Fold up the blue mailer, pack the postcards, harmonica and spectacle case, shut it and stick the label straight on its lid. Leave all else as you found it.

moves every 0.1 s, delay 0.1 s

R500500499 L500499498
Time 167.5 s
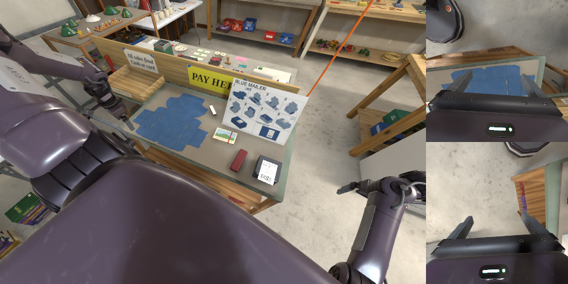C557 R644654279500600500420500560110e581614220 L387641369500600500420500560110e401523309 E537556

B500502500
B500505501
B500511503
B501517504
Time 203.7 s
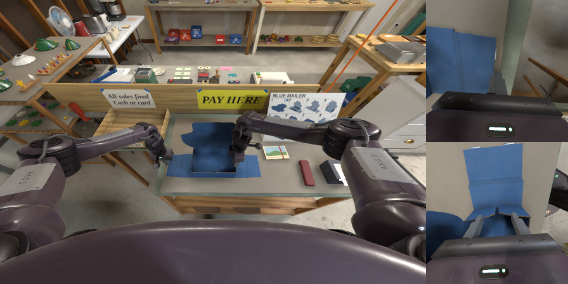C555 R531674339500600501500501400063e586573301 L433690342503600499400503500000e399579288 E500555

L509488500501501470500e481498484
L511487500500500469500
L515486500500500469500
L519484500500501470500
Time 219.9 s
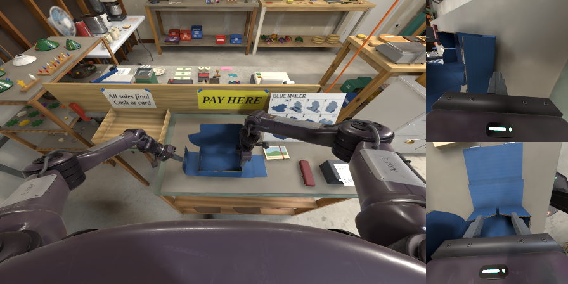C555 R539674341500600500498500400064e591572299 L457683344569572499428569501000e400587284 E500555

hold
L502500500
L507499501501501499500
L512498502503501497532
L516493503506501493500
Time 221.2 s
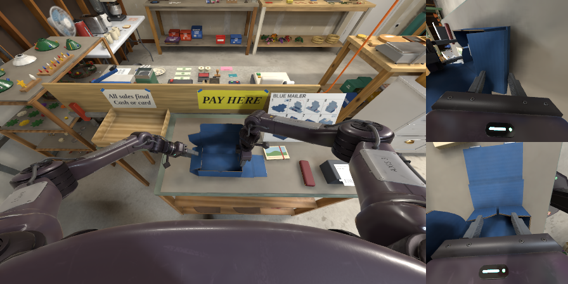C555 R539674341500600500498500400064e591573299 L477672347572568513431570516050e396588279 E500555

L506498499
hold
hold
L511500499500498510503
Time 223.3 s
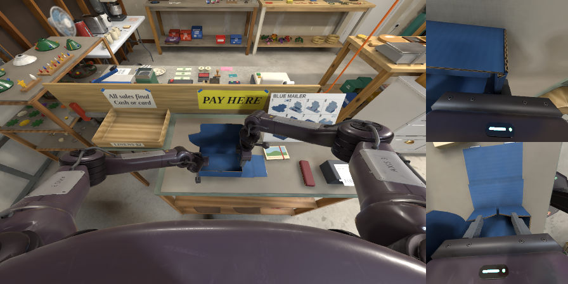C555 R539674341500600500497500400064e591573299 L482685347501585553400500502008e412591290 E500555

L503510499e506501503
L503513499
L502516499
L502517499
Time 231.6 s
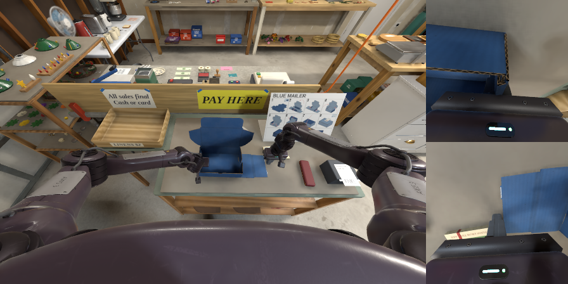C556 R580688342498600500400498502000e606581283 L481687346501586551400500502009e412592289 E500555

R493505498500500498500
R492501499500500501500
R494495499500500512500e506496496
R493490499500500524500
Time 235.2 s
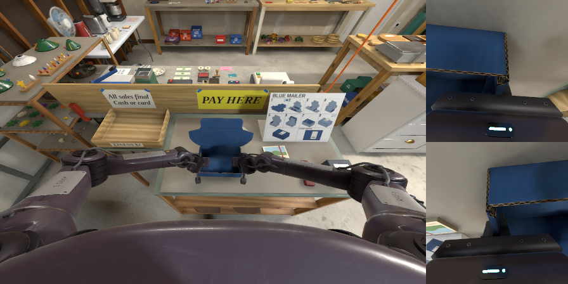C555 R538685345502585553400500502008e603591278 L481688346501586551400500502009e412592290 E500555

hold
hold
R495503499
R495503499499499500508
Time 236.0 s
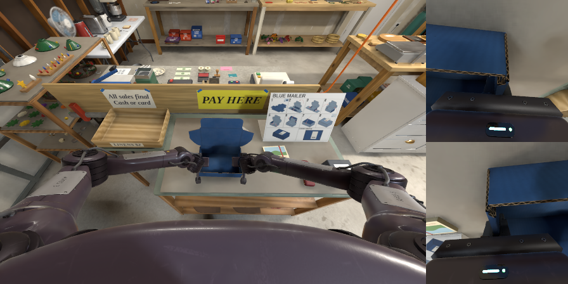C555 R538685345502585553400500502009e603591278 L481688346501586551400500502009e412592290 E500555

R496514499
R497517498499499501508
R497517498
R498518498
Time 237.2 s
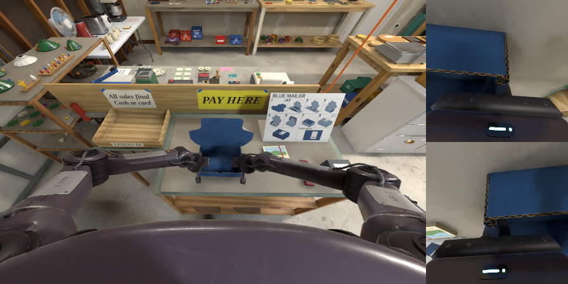C555 R539688346502586551400500503010e602593279 L482688347501586551400500502009e413592291 E500555

R497497500 L501516500502501500508
hold
L501516500
hold
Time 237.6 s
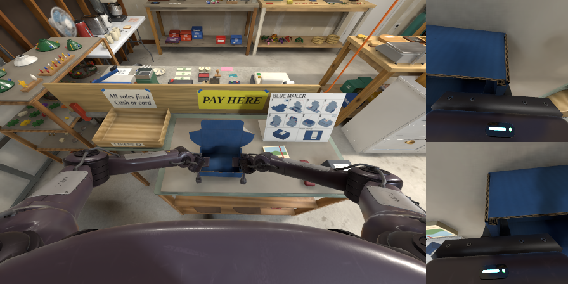C555 R539687346502586552400501503009e602593278 L482688347501586551400500503010e413592291 E500555

hold
hold
hold
hold
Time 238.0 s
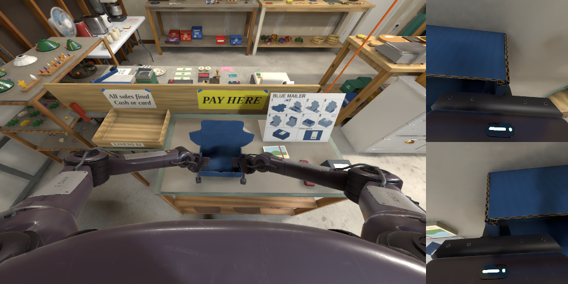C555 R539688346502586552400501503009e602593278 L482688347501586551400500503010e413592291 E500555

R497504501e499498503
R497508501 L501515500
R497513500 L501511501
R498517500 L502507501e503498503
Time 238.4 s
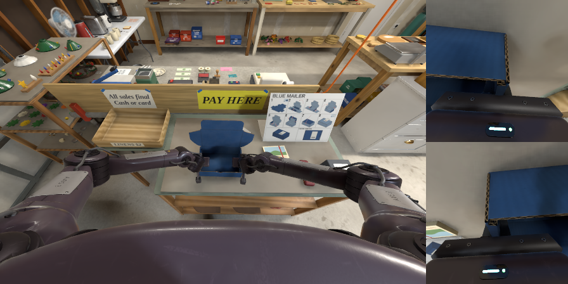C555 R539688346502585552400501503010e602592280 L482688348501586551400500503010e414592291 E500555

R498518500 L502502502
L502498502
hold
hold
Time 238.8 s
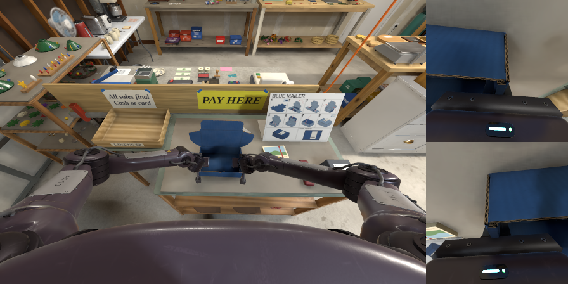C555 R539688346502586551400501503010e602593279 L482688347501586551400500503010e413591292 E500555

hold
hold
R498516501502500500515 L502500501502500499515
hold
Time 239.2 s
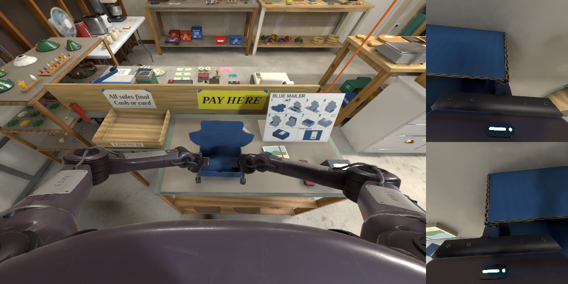C555 R539688346502586551400500503010e602593279 L482688347501586552400499503010e413591292 E500555

hold
hold
L499502502501500500500
hold
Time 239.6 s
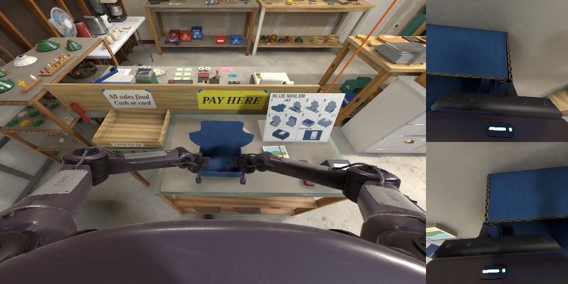C555 R538689346501587550400499503025e601593279 L482687347502585553400500503025e413591292 E500555

R499503501 L498490502
R499482501 L498469501
R499461502e513488498 L497455499500501500515e484487499
R502450499e514484498 L494455495499504501500e484485500
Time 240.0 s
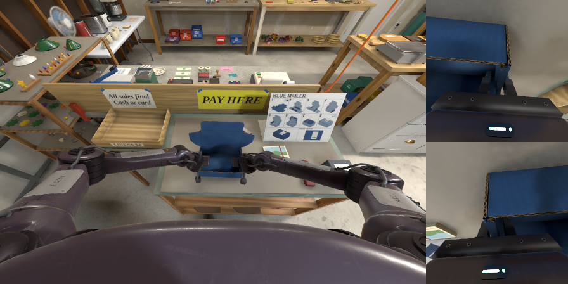C556 R538686344501587550400500502025e603592276 L482681346502585553400500503025e410589289 E500555

R507456494501495499540 L491465492494513502500e483483499
R513470492498487496540 L488479489488527503500e481477500
R520483490495480494540 L485489489484536503500e483474501
R524492489493475493540 L482493488483539503500e490477503
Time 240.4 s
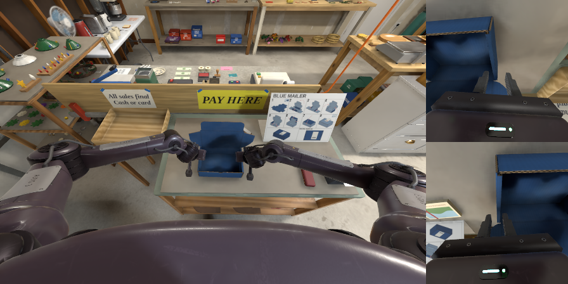C556 R542666342498587550401504489025e613581274 L478665343513591540405499532040e400578289 E500555

R528497490492473492540 L480494487483540504500e496480506
R532498492492473492540 L478494487483539504500e505482512
R534499497493473492540 L476493489489539501500
R534500503493472493540 L472491493500540497500
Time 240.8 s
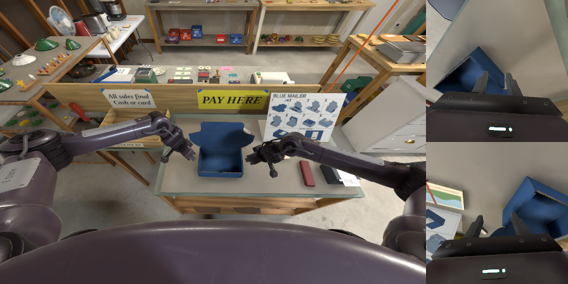C556 R556665338490593537414511449078e620573269 L469662338522598505440509580040e398570291 E500555

R534500509492472492500 L467491496508540493500
R534501513492473492500 L466491498511540491500
R535502518492472492500 L474494499509531493500
R538503522493472492500 L488497500504515497500
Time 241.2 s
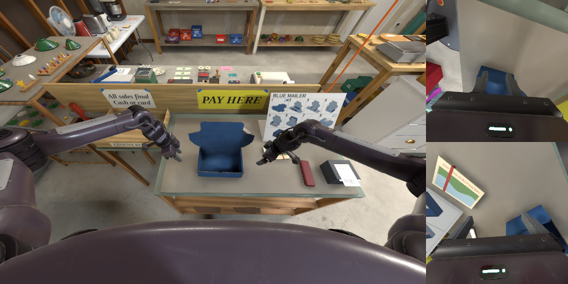C556 R571665344489597521445511417110e618570273 L456658337532595500496502600040e388565283 E500555

R540504524493472492500
R541504524493472492500 L502500500500500500500
R538505522493474492500
R533508518494476492500 L499500498
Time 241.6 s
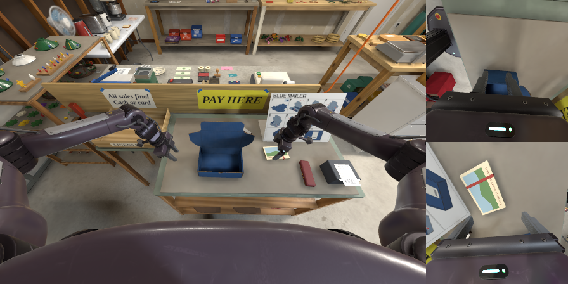C556 R589667354494600506486505401110e608569286 L454658337534594499503500600040e388565282 E500555

R523516513496482494500
R513528506
R505528501
R502514499501500499500
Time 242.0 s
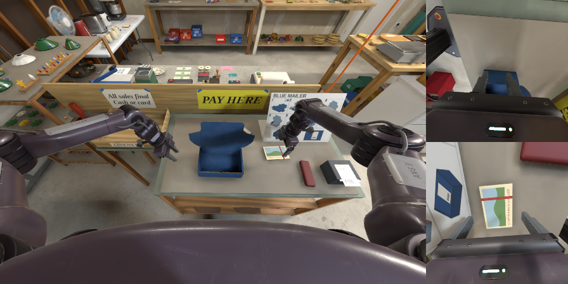C556 R598676359500600499506499400110e597573293 L454658336534594499503500600040e388565282 E500555

R501502499
hold
hold
hold
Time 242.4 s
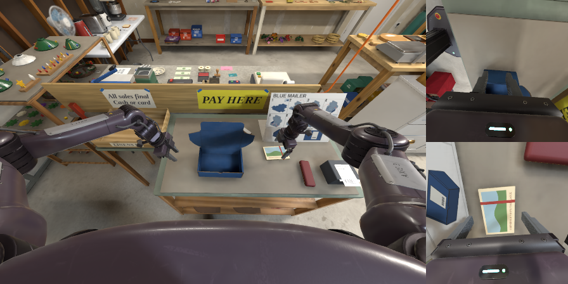C556 R598678360500600500507500400110e597574294 L454658336534594499503500600040e388565282 E500555

hold
hold
R499499497
L499499498
R500499497
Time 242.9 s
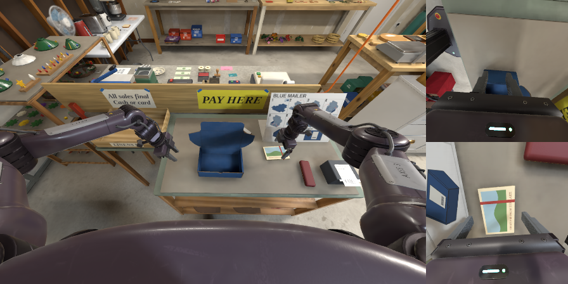C556 R598678360500600500507500400110e597574293 L454658336534594499503500600040e388565282 E500555

hold
hold
L500500499
R497506497
R492517496
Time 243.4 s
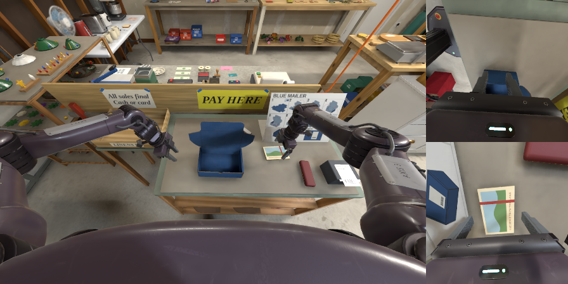C556 R598679360500600500506500400110e597574293 L454658336534594499503500600040e388565282 E500555

R492522496499500501500
R495521498
R498516498500500500496
R500508498
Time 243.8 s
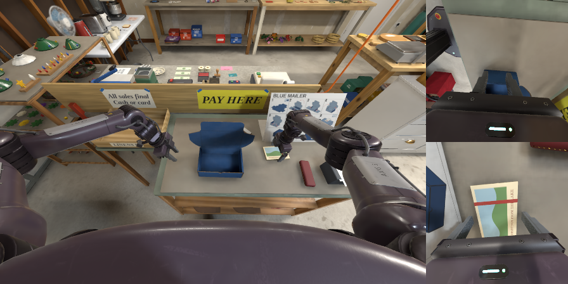C556 R595689359500600499507499400110e587580296 L454658336534594499503500600040e388565282 E500555

R500502497
R500499497501501500496
hold
R499498497500500500496
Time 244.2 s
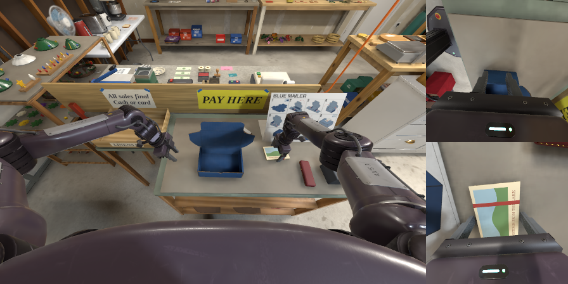C556 R596690359499600500506500400102e587581296 L454658336534594499503500600040e388565282 E500555

R499498497
R499498497500500499496
hold
R500498497500500500496
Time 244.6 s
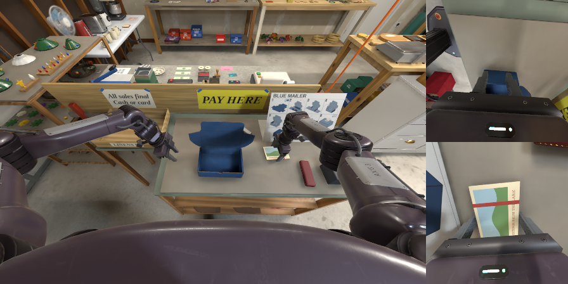C556 R595690359500600499506499400094e587581296 L454658336534594499503500600040e388565282 E500555

R500498497
R499498497500500500496
hold
R499498497500500500496
R499497496
hold
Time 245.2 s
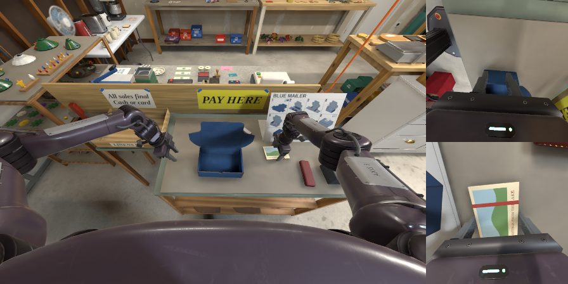C556 R596690359500600499506499400090e586581296 L454658336534594499503500600040e388565282 E500555

R499497496
R499498496501500500505
hold
R500496497
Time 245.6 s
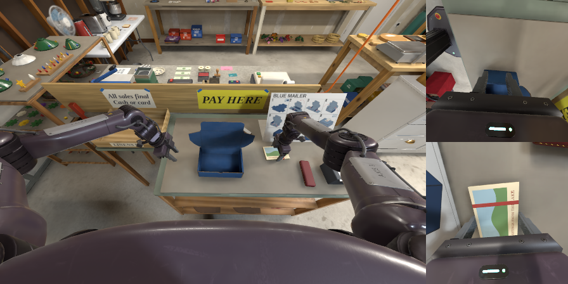C556 R595690359500600500506500400089e589581295 L454658336534594499503500600040e388565282 E500555

R499482498
R497468496e522481497
R490466491e524479495
R481471485499501501500
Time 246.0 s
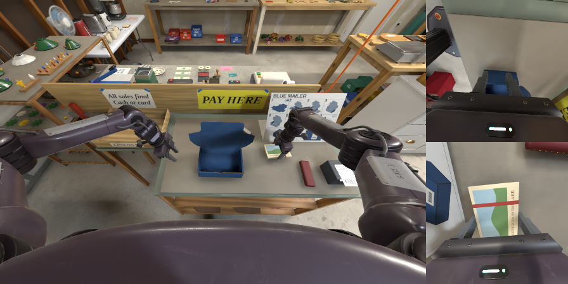C556 R594681358500600500506500400089e596576293 L454658336534594499503500600040e388565282 E500555

R470478479
R462483475500502500500
R459485473
R458486474500502500500
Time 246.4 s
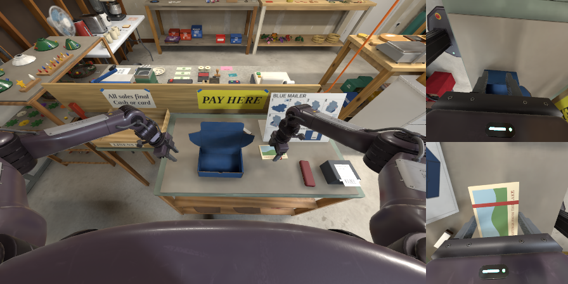C556 R578672348500600500503500400089e607570287 L454658336534594499503500600040e388565282 E500555

R458487474
R457488476499502501500
R456490481500502501500
R455492485500501500500
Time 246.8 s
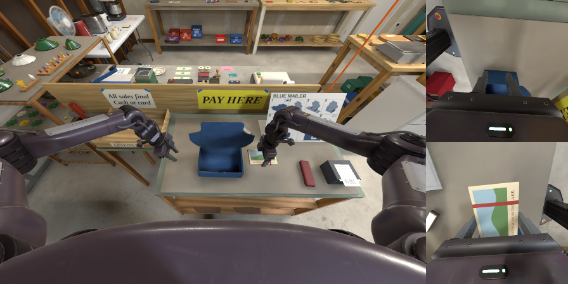C556 R559667338500600500500500400089e606571287 L454658336534594499503500600040e388565282 E500555

R453495490500501500500e476504519
R452498496e471499523
R451500500500501500500e465499525
R450501503e461502523
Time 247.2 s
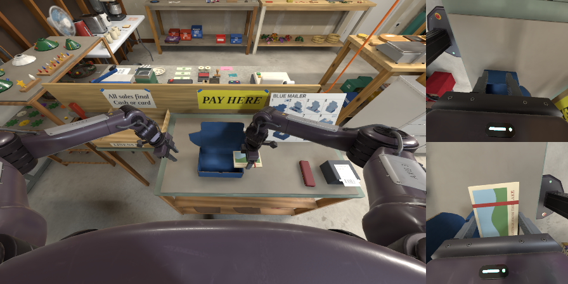C556 R538666336500600500499500400089e595572296 L454659336534594499503500600040e388565282 E500555

R450501503e458500522
R451502503500501501500e456497520
R456505504
R463510503
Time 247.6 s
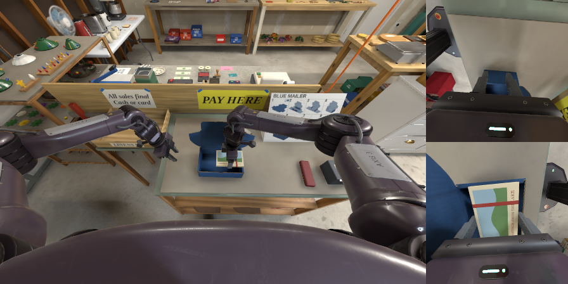C556 R517668338500600499497499400089e577572303 L454659336534594499503500600040e388565282 E500555

R477520501
R491529500
R499534499
R501534498
